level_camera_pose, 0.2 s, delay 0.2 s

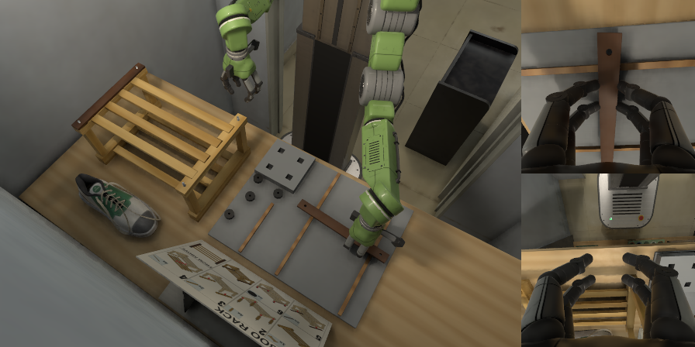R -95 879 793, 0 100 0, 82 0 -57, 42, tips 18 -29 147, 18 29 147, -18 29 147, -18 -28 147. L 231 995 341, 1 100 0, -62 1 -79, 22, tips 18 19 146, 18 -19 146, -18 -18 145, -18 19 146. Base. Camera 1024, -4 87 49, 100 4 0
R476720448500600500582500443042t500500500i500500500m500500500r500500500 L558749335501600500438501421022t500500500i500500500m500500500r500500500 B500500500

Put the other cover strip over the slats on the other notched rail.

Ri500501500 L557733335501600500438500421007t500482492i500527487m500526488r500473488
